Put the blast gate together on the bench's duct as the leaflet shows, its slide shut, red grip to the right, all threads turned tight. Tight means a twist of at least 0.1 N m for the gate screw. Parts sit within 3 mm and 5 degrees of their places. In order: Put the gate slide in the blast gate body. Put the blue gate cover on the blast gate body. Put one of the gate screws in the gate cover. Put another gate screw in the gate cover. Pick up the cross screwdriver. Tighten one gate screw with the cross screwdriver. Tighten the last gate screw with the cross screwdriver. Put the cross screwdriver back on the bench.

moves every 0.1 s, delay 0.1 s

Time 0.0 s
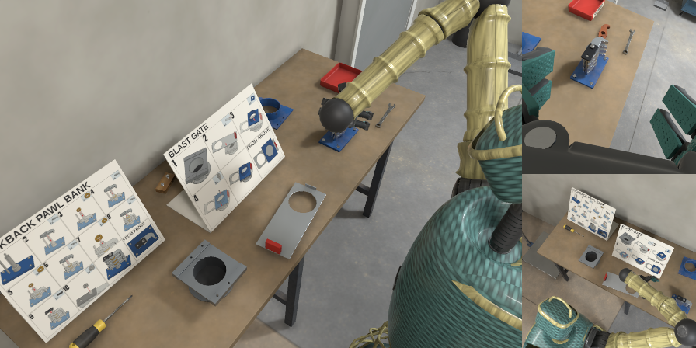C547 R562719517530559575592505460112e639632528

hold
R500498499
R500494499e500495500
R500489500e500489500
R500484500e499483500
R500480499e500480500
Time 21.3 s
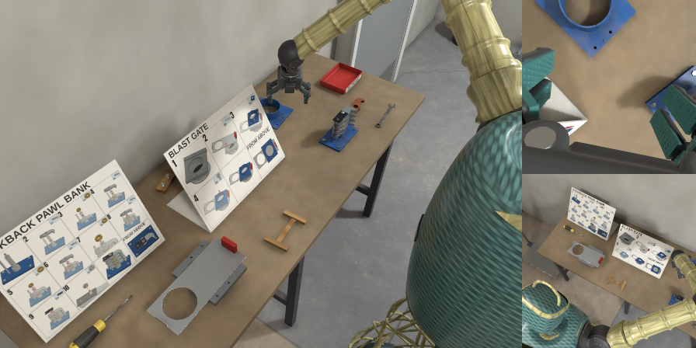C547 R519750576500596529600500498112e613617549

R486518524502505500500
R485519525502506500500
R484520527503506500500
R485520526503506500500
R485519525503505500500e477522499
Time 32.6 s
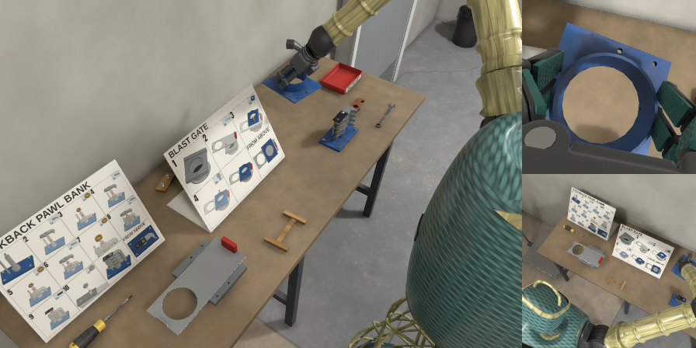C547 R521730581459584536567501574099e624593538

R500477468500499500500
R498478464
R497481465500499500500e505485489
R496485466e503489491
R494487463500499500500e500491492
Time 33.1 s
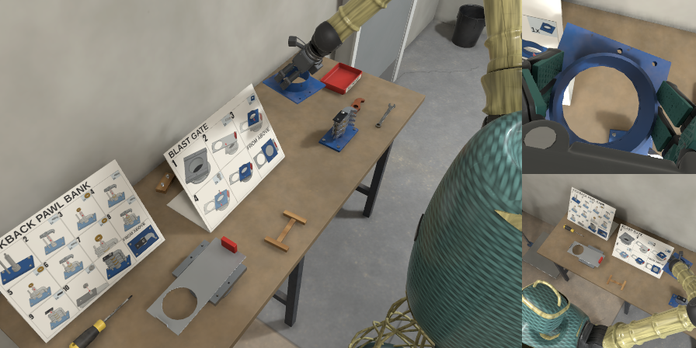C547 R521718564458583536566500575099e628583530

R493488460500498500500e497491491
R492490461e495492493
R493493463e493494494
R492494462499499500500e491495494
R491493460e489494493
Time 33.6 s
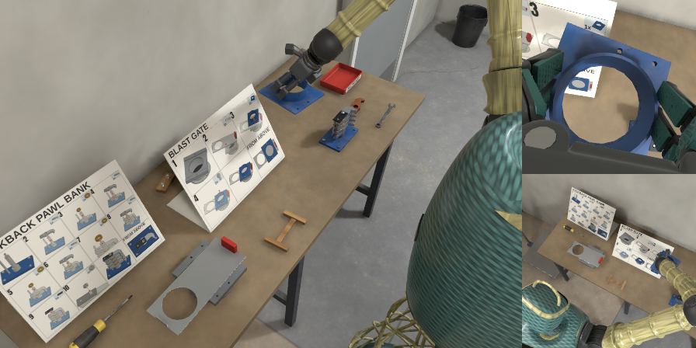C547 R518713543458583535565500576099e626579527

R491494462500498500500e487494492
R492495464e487494492
R491495462e485495492
R490496460499499500500e481494491
R490498462e480495491
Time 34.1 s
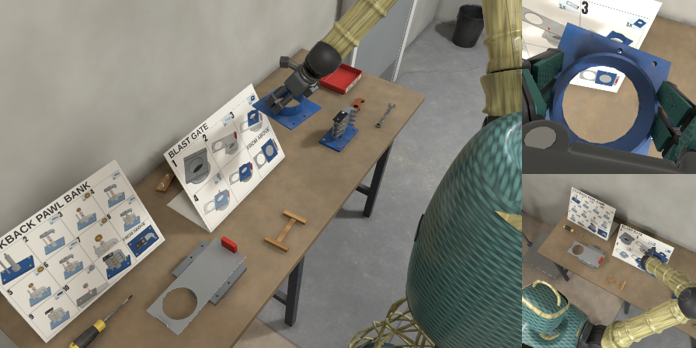C547 R513710523457583535563500577099e619576523

R491498464500498500500e480496491
R491498463e478496490
R489498461e475495488
R489499461499499500500e475496487
R490499463500498500500e477496486
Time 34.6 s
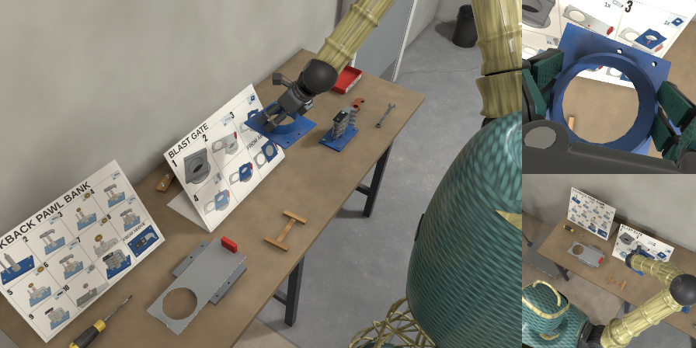C547 R507710502457584534562500578099e606573517

R490499463
R490499462499499500500
R489500462499498500500
R489501463e474499484
R489501464500499500500e473500483
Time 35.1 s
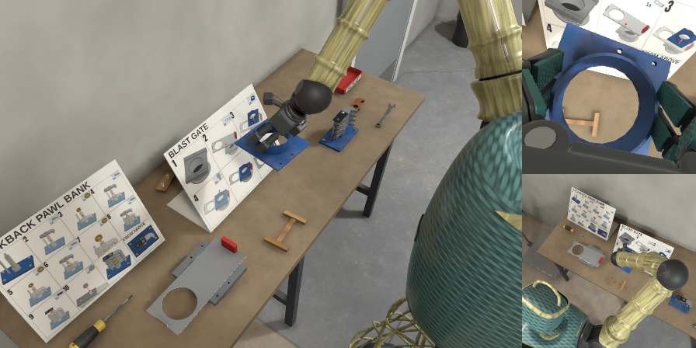C547 R501710481456584532560501580099e591570507

R489501463500499500500e472499480
R488502462e473500478
R488502463499498500500e474501478
R488503464e474501478
R487503464e473502476
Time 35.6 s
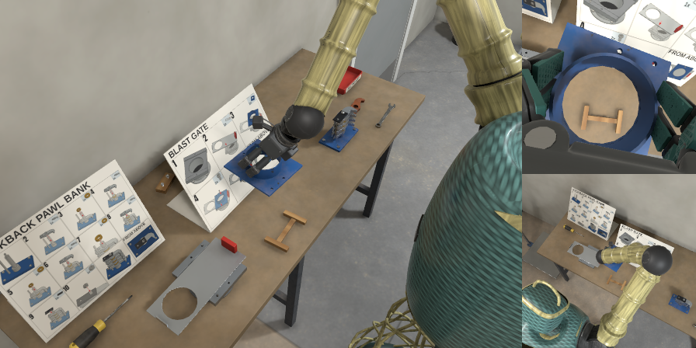C547 R495712460456584532559500581099e575570496

R487505464500499500500e473504475
R486506464e474505475
R486506465500498500500e475506476
R487508466e475507477
R485510467e473510476
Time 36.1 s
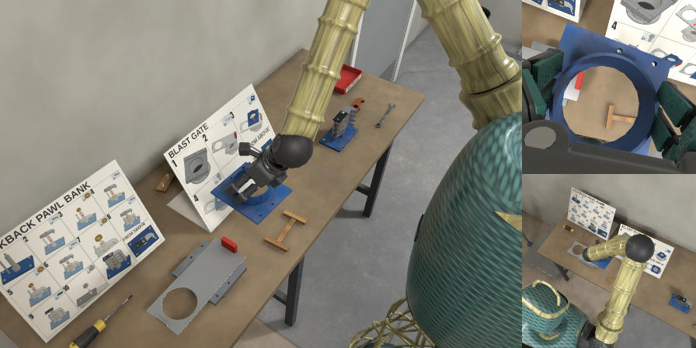C547 R487715441455584531557500582099e560572481

R483514467499499501500e472513476
R482516471500498501500e473516478
R483519476
R481524481
R480528483499499500500
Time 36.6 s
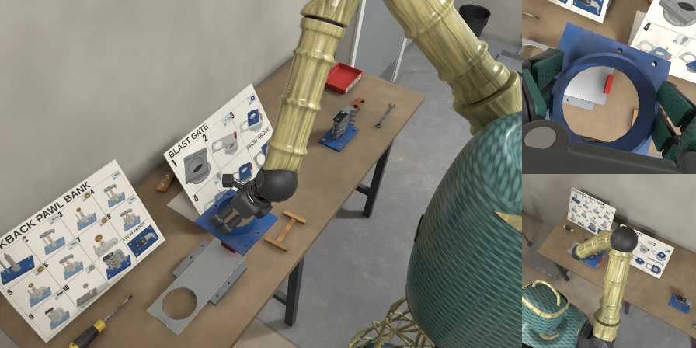C547 R478724424454584530556500583099e544580468

R481529488499498500500e475527491
R482529494e478526496
R482532498500499500500e477529496
R481534499e478531496
R482533500500498501500e481529497
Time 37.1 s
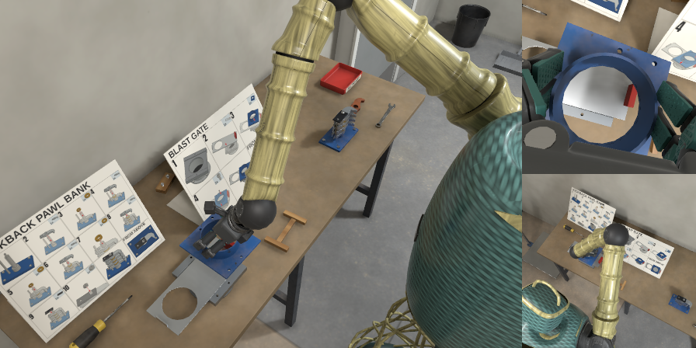C547 R467741419454584529554501584099e530595462

R484531501e483528498
R488532501e483529498
R491536501e483532498
R494532501e487528499
R497524501e491521499
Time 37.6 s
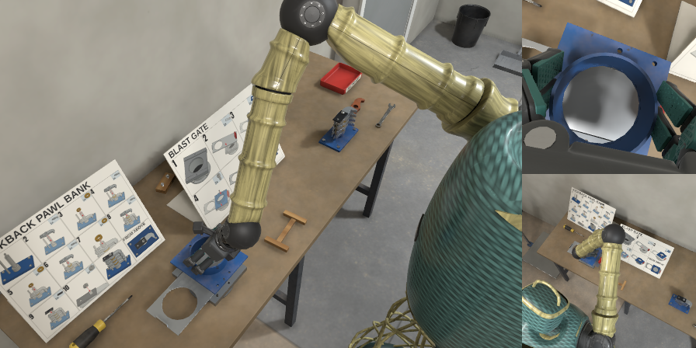C547 R459760418453584528553501585099e520612460

R501512501
R501502500
hold
hold
R501504500500500499500
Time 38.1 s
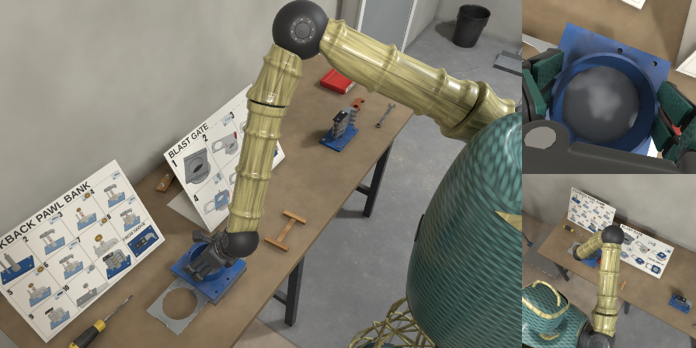C547 R458767419453583528553501585099e517618460

R501507500500500498500
R501507500
R501506500
R501506500
R500505499
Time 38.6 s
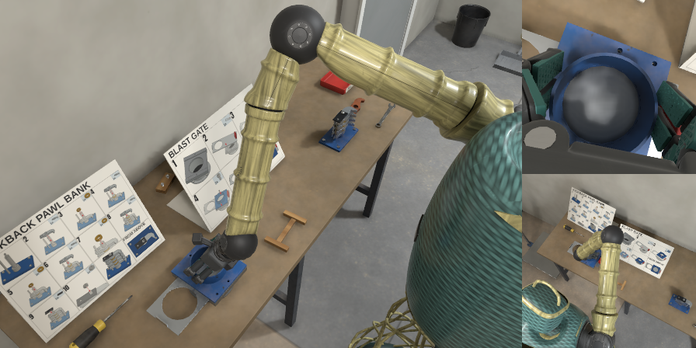C547 R458771419454584528553500585099e516620459

hold
hold
R500501500500500500513
hold
hold
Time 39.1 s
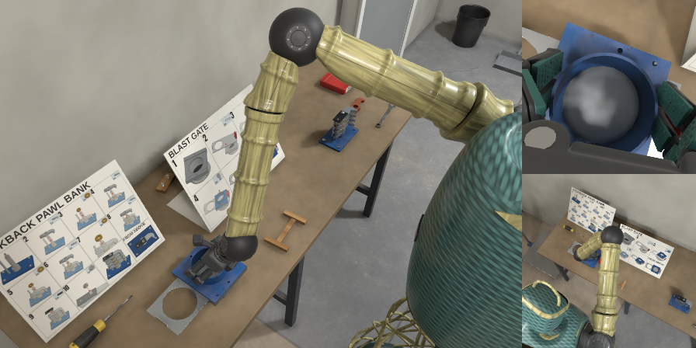C547 R458772419454584528553500585104e515621459

hold
R501498499
R503489498e503493501
R505478497e508481503
R507467496e512472501
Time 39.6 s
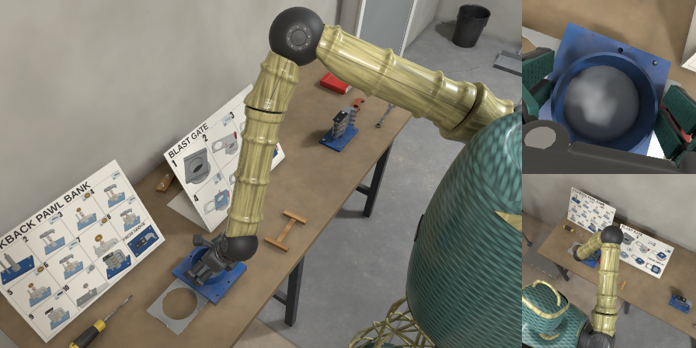C547 R459770418454584528553500585112e516620459

R507460495e515467500
R505455497e519463501
R502451498e522461503
R501449499e524461504
R500448500e526462505
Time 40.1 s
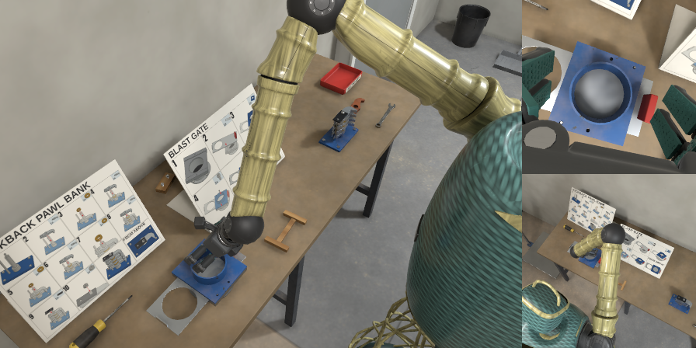C547 R462748417454584528553500585112e525601460

R500448500e527465505
R499447500e528467506
R500448500e528469507
R500448500e529472508
R500451500e527476508
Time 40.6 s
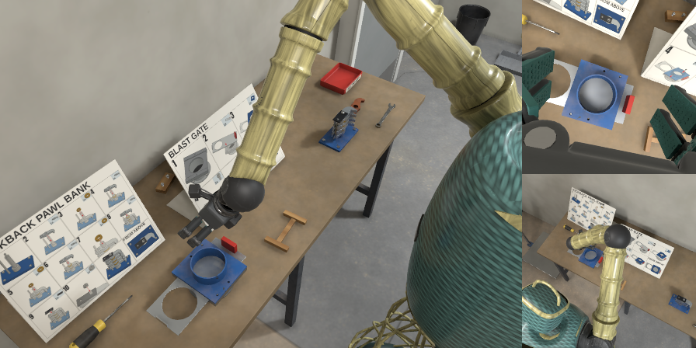C547 R462722417454584528553500585112e541582464

R500454500e525479508
R499464500e519485506
R499475500e513491505
R499488499
R499496500
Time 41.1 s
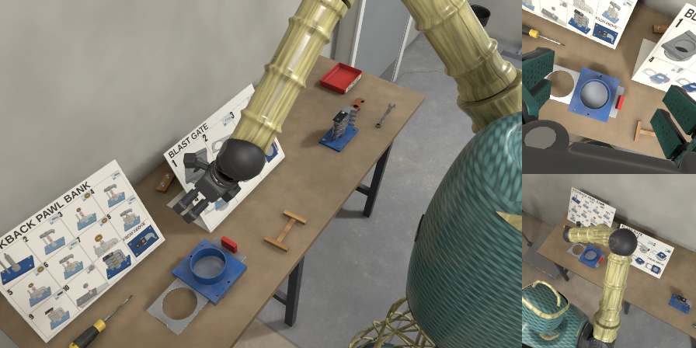C547 R462697417454584528553500585112e553572468

hold
R500500500
hold
hold
R500501500
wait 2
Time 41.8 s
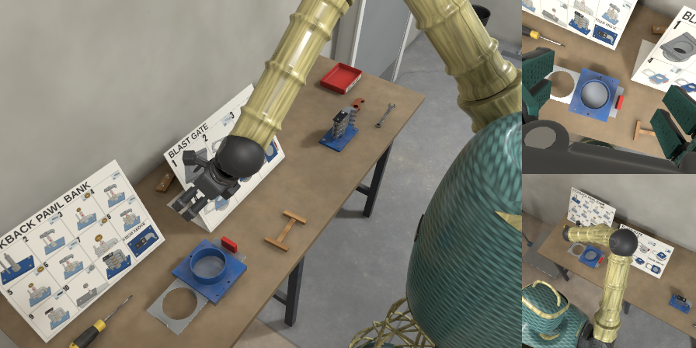C547 R462696417454584528553500585112e553572468

hold
B500500504
B500500517
R500500500 B500500534
R499500498 B500500549
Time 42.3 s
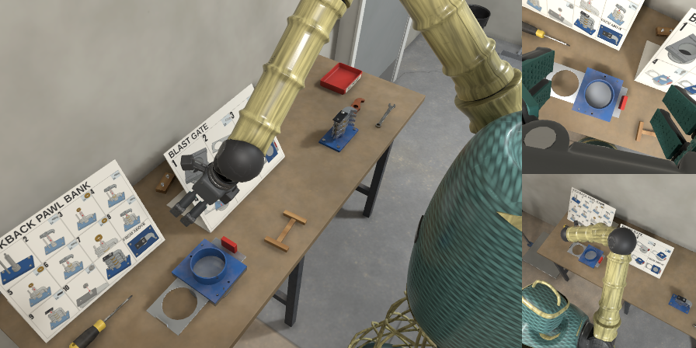C547 R460696411453584526550500587112e551572466

R499500497 B500500559
R500500497 B500500563
B500500561
B500500553
B500500540
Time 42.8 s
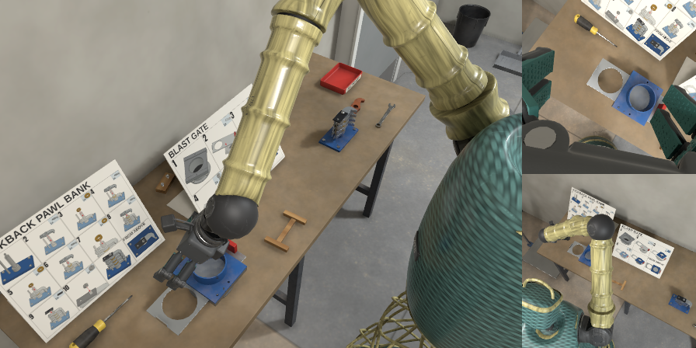C547 R456696376449584517531500595112e533572447

R500500501 B500500523
R500500502 B503500508
R501499503 B514500501
B528500499
R495503501 B537500499
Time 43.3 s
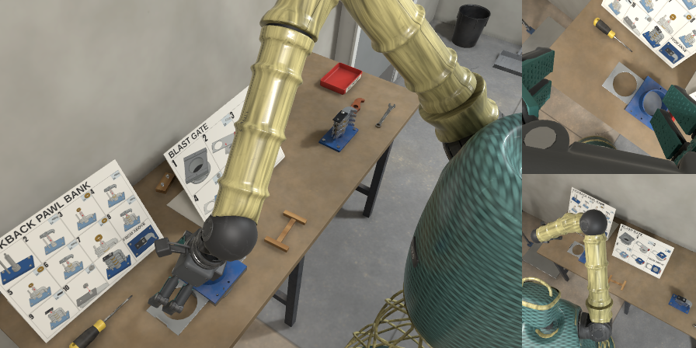C547 R453695363447584513524500597112e524571440

B538500500
B532500500
B519500499
hold
hold
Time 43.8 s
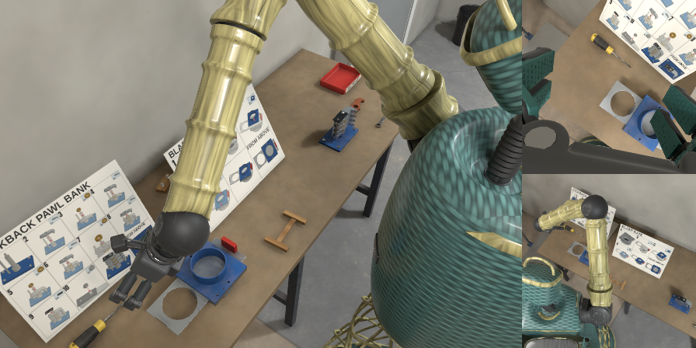C547 R436697366448584513524500597112e508571442

hold
hold
hold
hold
hold
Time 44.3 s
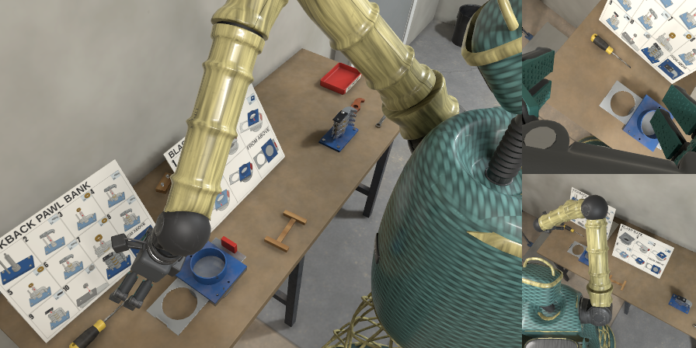C547 R436697366448584513524500597112e508571442

hold
hold
R499501502500501500500
R499504511500505499500
R497508521499509498500
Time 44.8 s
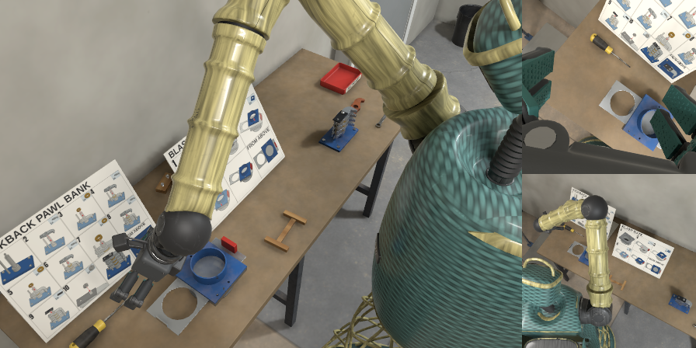C547 R437697367448584514525500597112e508571442

R494511531499513497500e495506513
R492512537499515497460e494508516
R493510537499515497460e496507516
R494507534499514497460
R496505531498513497460
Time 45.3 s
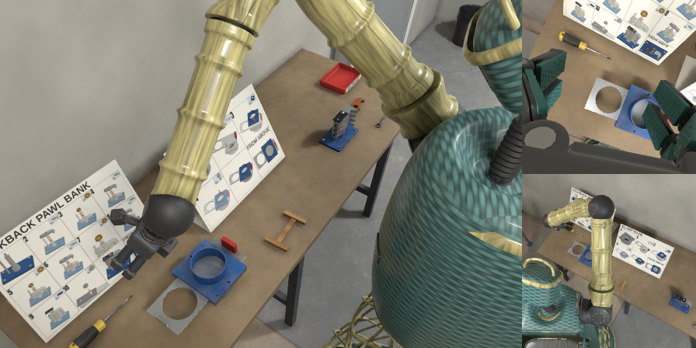C547 R433702383456587523547500588096e506574449

R495504533498514498460
R493504535499514498466e499505519
R493504536499515497500e498507521
R494504535498514497500e500506520
R494503534498513498500e501505519
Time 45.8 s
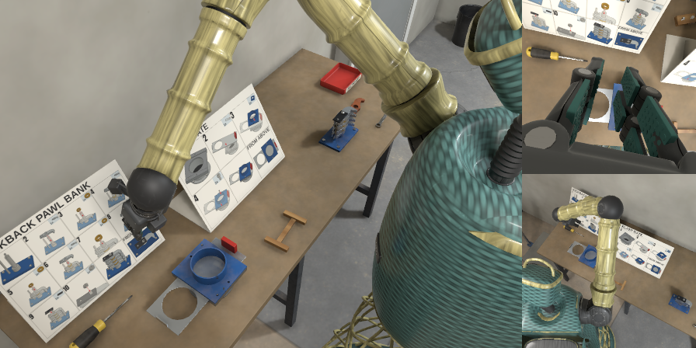C547 R430705404469590530570500571024e505577459

R494502532498513498500e501506518
R494502532498514498500e501506518
R494503535498514498500e502507519
R494503536498515499500e502507521
R494503535498514499500
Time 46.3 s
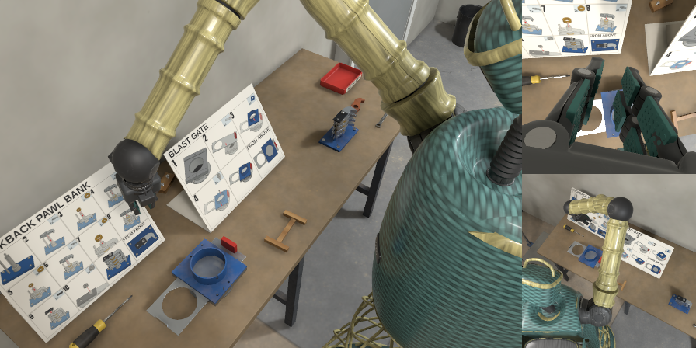C547 R426707423481593532587500550024e506581470

R494503533497513499500
R494503532497513499500
R494502532498514499500
R494503534498514499500e502510519
R493504535497514499500
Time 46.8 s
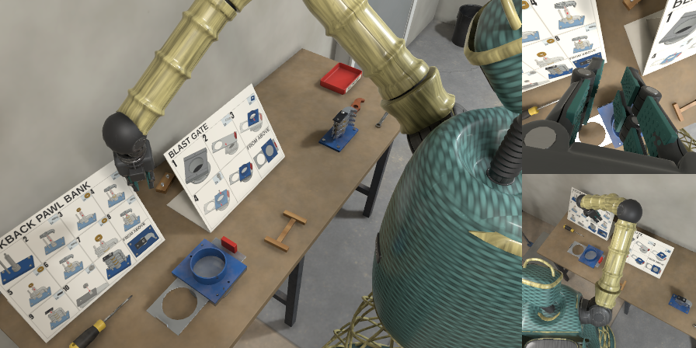C547 R423708440491595531596500528024e508584481

R494505535497514499500
R494506533497514500500
R494507530497513500500e501511517
R494507531498513500500e501512518
R494509533498514500500e501513517
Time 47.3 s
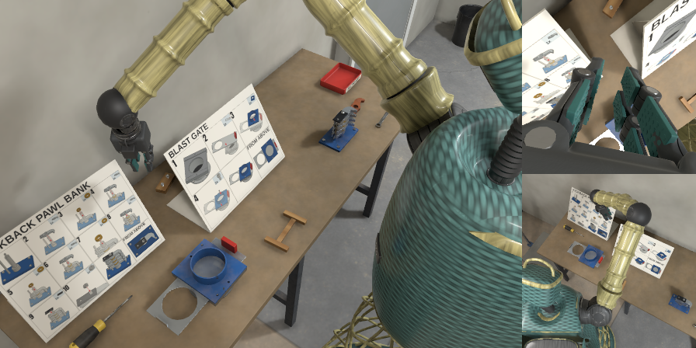C547 R419711460500597526600500499024e509590492

R494512534497515501500
R494513533497514501500
R494513531497513501500
R494514528498513501500
R495516527498513501500
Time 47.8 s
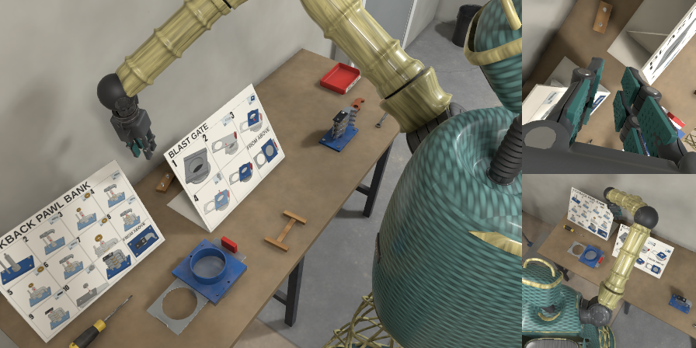C547 R415718478506598519596500473024e509598500

R495520527497514501500e498518514
R495524525497515502500e497521514
R496527522498515502500e496520511
R496528519498514502500
R497528515498513502500
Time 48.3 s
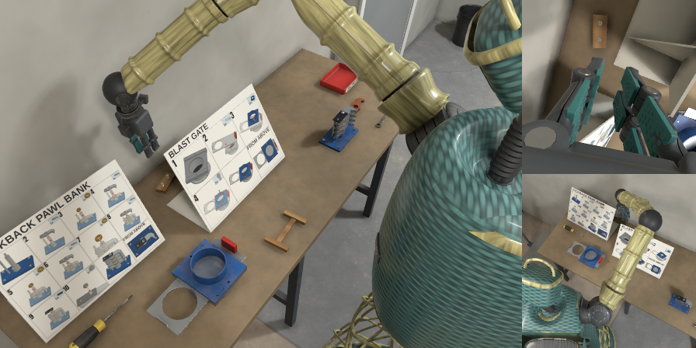C547 R413731492508599512585500447024e507608507

R498528514498513502500
R498530512498513503500
R498534510498514503500
R498535508498514503500e493522506
R498534506498514503500e494522506
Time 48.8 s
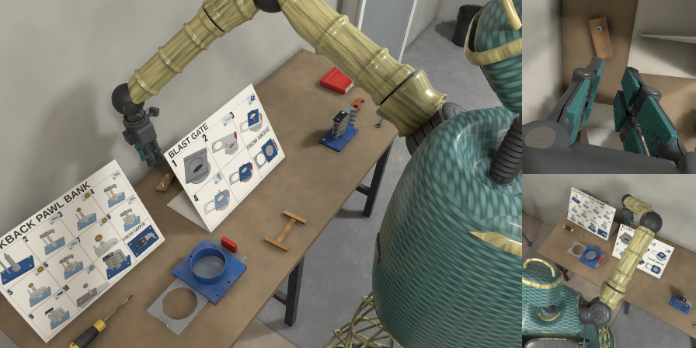C547 R411749499507600506568500427024e503618510

R500533504498514503500e494519503
R500533504498513503500e494519502
R499535505499514503500e493522502
R499537506499515503500e493522501
R499533505499513503500
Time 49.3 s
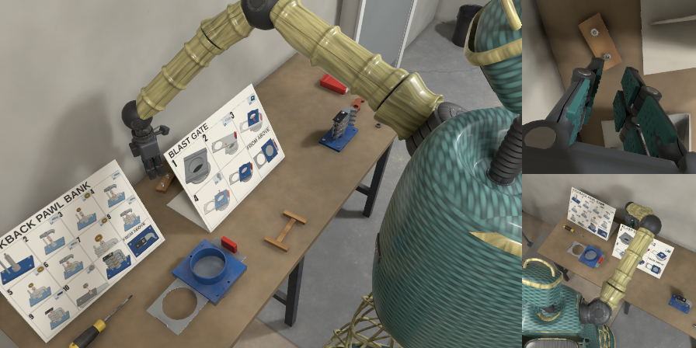C547 R410769502503600501546500411024e500631512

R499524504499510503500
R500512501
hold
hold
R500499499500501500500
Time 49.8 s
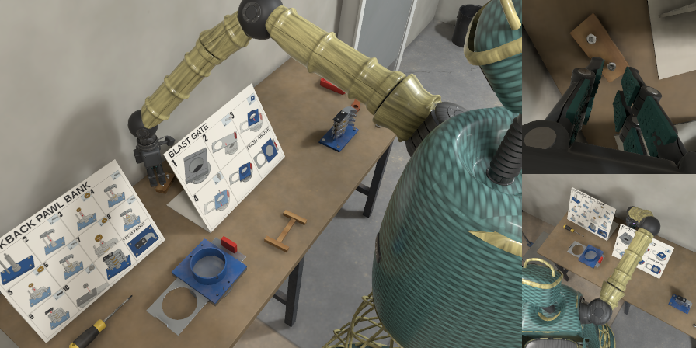C547 R410777504500600500535500406024e497637511

hold
hold
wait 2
R500498499
hold
hold
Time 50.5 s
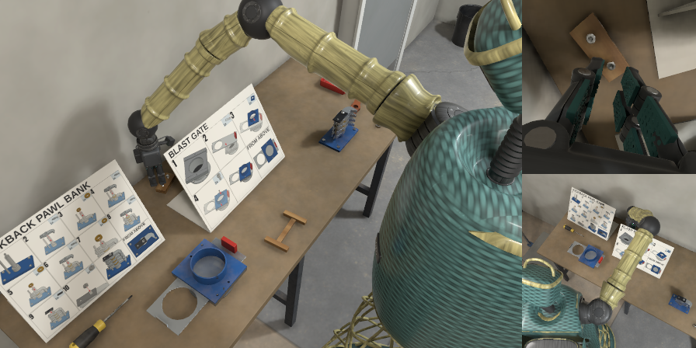C547 R410777504500600500534500406024e497637511

hold
R499507499
R498514499
R499517500
R500514500
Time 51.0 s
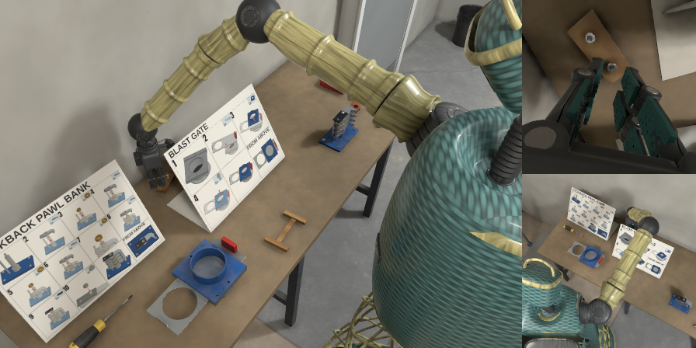C547 R409781504500600500534500406024e496639511

R500508500
R500501499
hold
hold
hold
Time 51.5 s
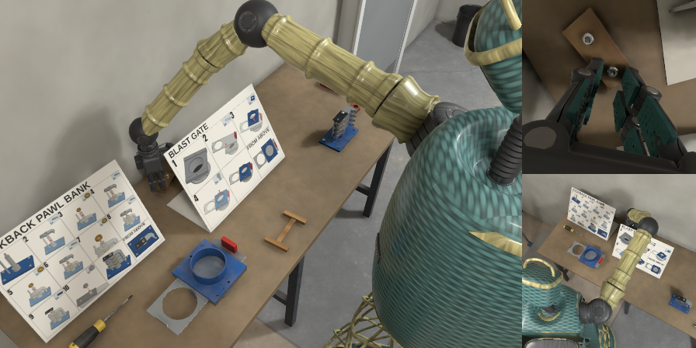C547 R409784504500600500534500406024e495642510

R500500500500500500476
hold
hold
hold
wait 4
R500487499
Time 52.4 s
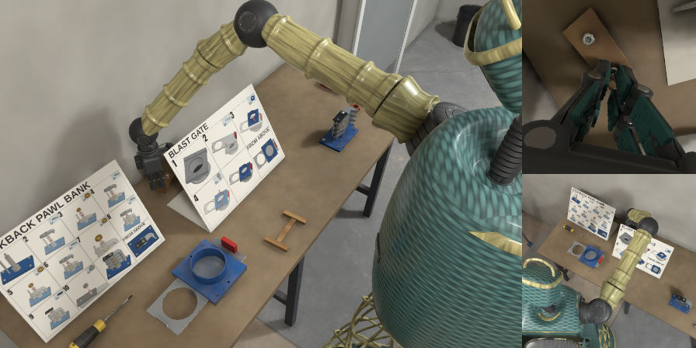C547 R409785504500600500534499406009e495642510

R500475498
R499467496500501500500e508479503
R499466494500502500500e508479502
R497466492500503500500e507476498
R497467491500504499500e505478496
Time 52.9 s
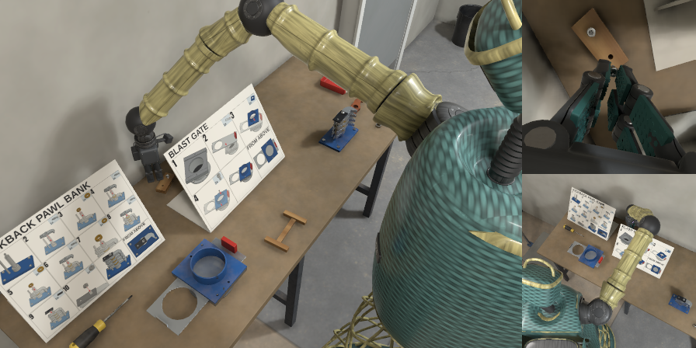C547 R409772503499600500533500406009e498633511

R496466490500503499500e505479496
R497466490500503500500e506479496
R498467490500504500500e506479495
R498467490500504499500e505481495
R498468489500503499500
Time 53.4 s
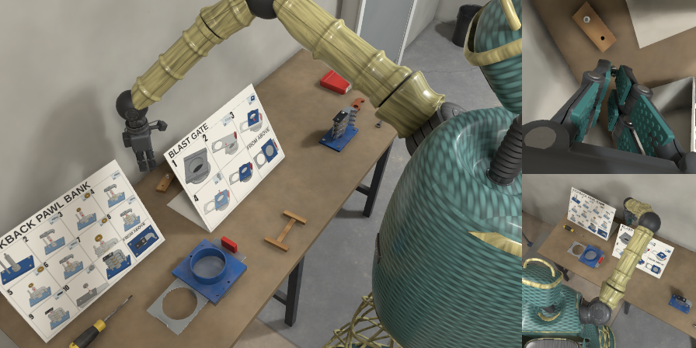C547 R407753498499600500526500403009e501621509

R498469487500503500500
R499470485500504500500
R500470484500504500500
R502472482500503500500
R504474479500503499500
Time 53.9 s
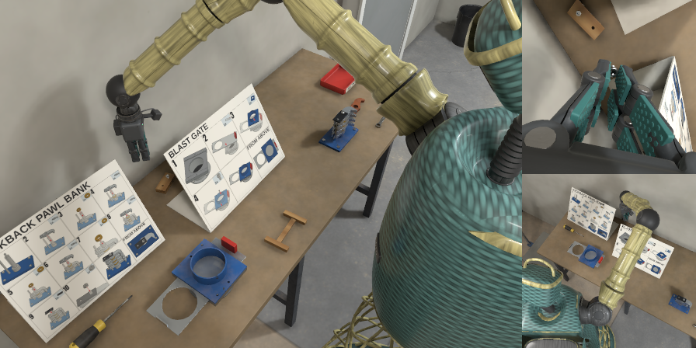C547 R406736491499600500519500402009e504609505

R506477476500504499500e505482491
R507480473500504500500e505483491
R509483471500504500500
R510486470500503500500
R511489468500503500500
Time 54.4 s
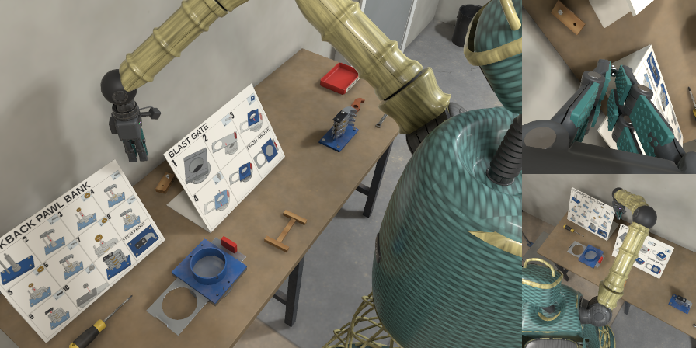C547 R410725477500600500512500401009e507598498

R513493468500504499500
R514496469499504499500
R514499469499503500500e501490488
R514501470500503500500e500490487
R514502470500504500500
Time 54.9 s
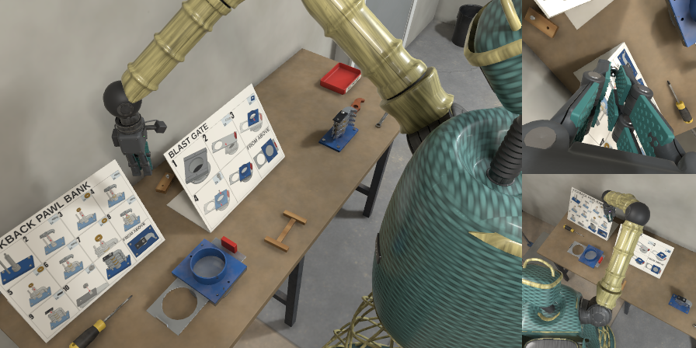C547 R417721460500600500506500400009e508590490

R514504470500504500500
R515506471500503500500
R516508472499503500500
R516511474499504500500
R516516476500504500500
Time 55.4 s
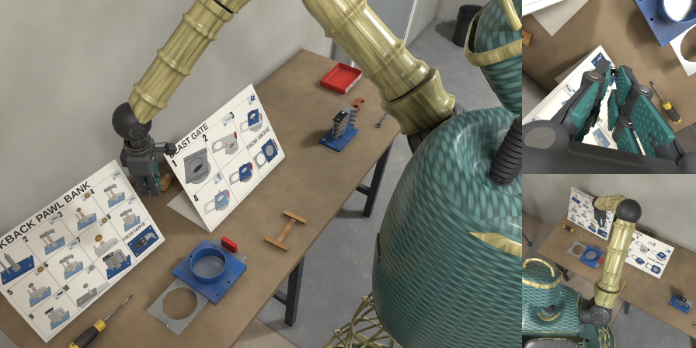C547 R425724444499600500499500400009e507585479

R517520478500503499500e491501484
R516523482500503499500e490504486
R515526486500504500500e489505484
R515529489500504500500
R514530491500503500500
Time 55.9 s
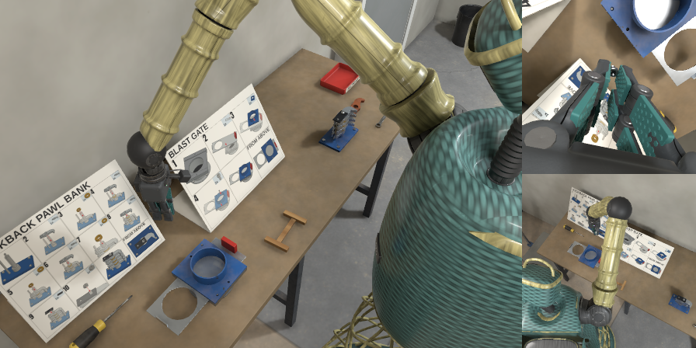C547 R434736433500600500492500400009e501585469

R514529493500503500500
R513530494500504500500
R512530495500504501500
R511529495500503501500
R508526497
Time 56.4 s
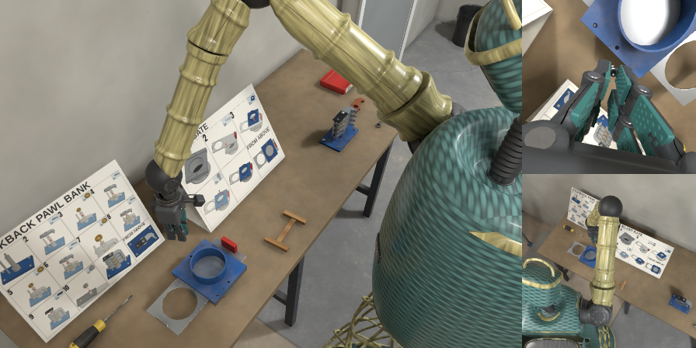C547 R441753429500600500485500401009e494591459

R503522498
R501513500
R500504500
hold
hold
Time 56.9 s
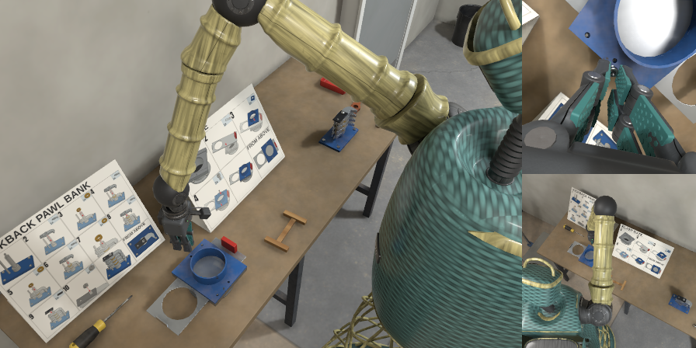C547 R443763428500600500484500401009e489596454

R500509498e496508502
R500518497e491515499
R500520499e490514495
R500515500e492511494
R501512499e494509495
